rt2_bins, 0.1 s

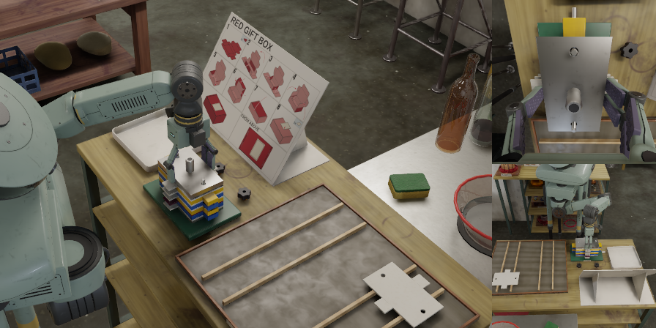R 526 290 110, 0 -1 -100, 95 32 0, 90. Base. Camera 275 -860 1126, 24 72 -65, 95 -30 3

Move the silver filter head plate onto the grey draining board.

0 128 128 136 128 128 128 106 128 128 128
